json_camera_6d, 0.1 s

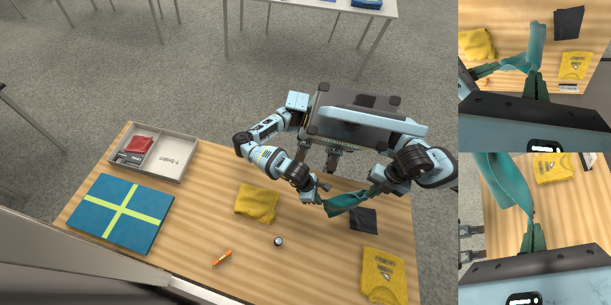R 364 197 919, 59 61 53, -33 78 -53, 2. L 512 149 819, -12 61 78, 82 50 -27, 2. Base. Camera 1136, -2 -54 -84
{"right": {"position": [0.364, 0.197, 0.919], "rotation": [0.737, -0.140, -0.662, -0.326, 0.783, -0.529], "gripper": 0.002}, "left": {"position": [0.512, 0.149, 0.819], "rotation": [0.556, -0.614, 0.560, 0.823, 0.501, -0.268], "gripper": 0.002}, "base": [0.000, 0.000, 0.000]}

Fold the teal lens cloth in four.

{"right": {"position": [0.364, 0.174, 0.920], "rotation": [0.800, -0.074, -0.595, -0.326, 0.780, -0.535], "gripper": 0.000}, "left": {"position": [0.521, 0.147, 0.833], "rotation": [0.557, -0.626, 0.545, 0.824, 0.498, -0.270], "gripper": 0.001}, "base": [0.000, 0.000, 0.000]}
